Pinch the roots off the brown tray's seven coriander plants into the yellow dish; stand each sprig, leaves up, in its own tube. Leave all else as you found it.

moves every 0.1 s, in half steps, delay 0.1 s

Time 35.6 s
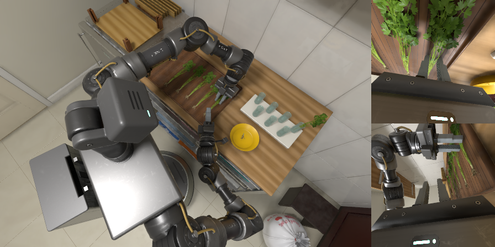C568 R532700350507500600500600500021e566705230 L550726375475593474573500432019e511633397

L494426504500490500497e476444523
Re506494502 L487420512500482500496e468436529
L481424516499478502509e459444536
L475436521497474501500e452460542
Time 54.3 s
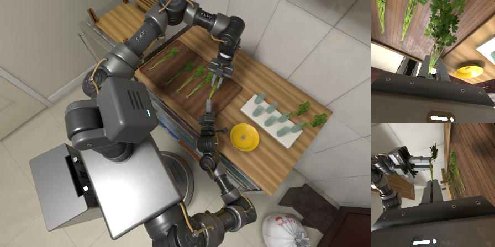C568 R533699362506500600500600500003e562707239 L542699382485593467592500460018e493616412

R495502468498502495500 L519494513506506496500
R499504457492502486500 L534488513514512492500
R516508457484504475500 L552480498524522488500
R537510465475506463500 L564472483532532482500e546450438
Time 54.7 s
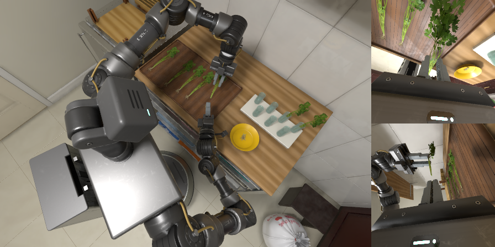C568 R532700357507502600504600497003e561708234 L545698384486595471590499456018e495614410

R550512469472506455500 L574468472539538476500
R552516468467506451500 L580464470539540470500
R553516466464504453500e550450487 L580464470536540466500
R552514468462500454500 L579464472535540464500
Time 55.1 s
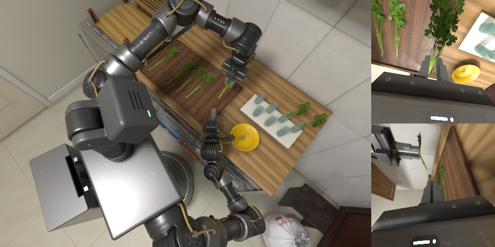C568 R541702350514517597532593479003e568702229 L559693380497600497577500436018e504605397

R554516469462496454500 L579468472531540462500
R555518467461494456500 L581470472527540461500
R553518466460492458500 L581476472526542458500
R553516466458490459500 L583482473525542456500
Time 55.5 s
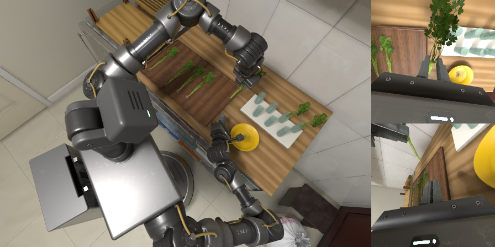C568 R552705344521536591559570459003e579689227 L575686374524596516556500417018e507599389

R555516467456488462500 L582490475519540454500
R557518466456486464500e555358535 L584496476516540452500e499520515
R555520467458486469500e541372539 L581500477511542453500
R548516469461484473500 L579502476509542454500
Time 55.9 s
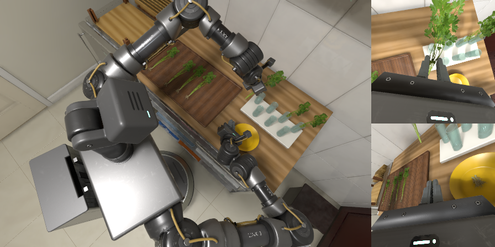C568 R561708338526551582576542450003e591666230 L590683370552583519534500406018e508600389

R540514472466484477500 L575502477506538455500
R537512475468486482500 L569502481503534456500
R531512480475488486500 L561502484499530461500
R525508484479490488500 L552502487499528468500
